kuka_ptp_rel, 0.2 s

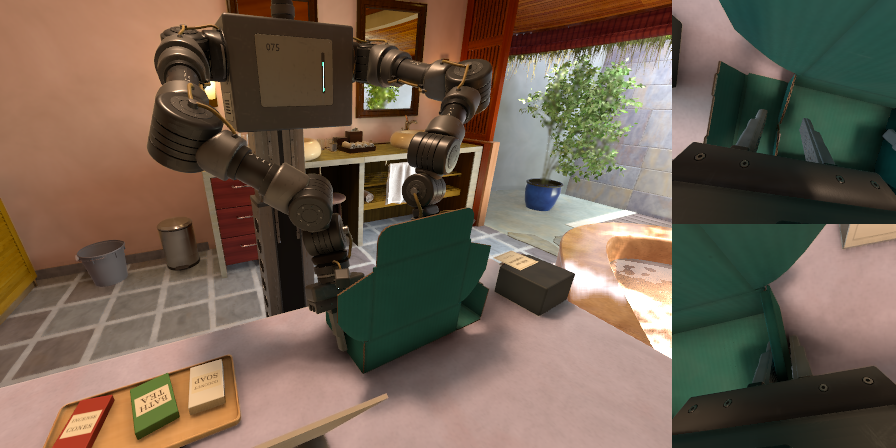R joints 68 12 -110 74 -45 -37 -34, 601 -110 26, 45 0 -89, -1 -100 0, 17. L joints 80 12 -118 80 -50 -24 -23, 597 118 77, 35 -1 -94, -1 -100 1, 47. Torso joints 870. Base. Camera 983 -332 455, -82 43 -39, 47 88 -1

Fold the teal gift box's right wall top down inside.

R: PTP_REL {A1 -0.33, A2 -0.70, A3 -0.27, A4 -1.41, A5 0.32, A6 0.49, A7 -0.68}
R: GRIP(14.0)
L: PTP_REL {A1 1.66, A2 5.85, A3 1.45, A4 3.70, A5 1.43, A6 5.55, A7 -3.33}
L: GRIP(80.0)
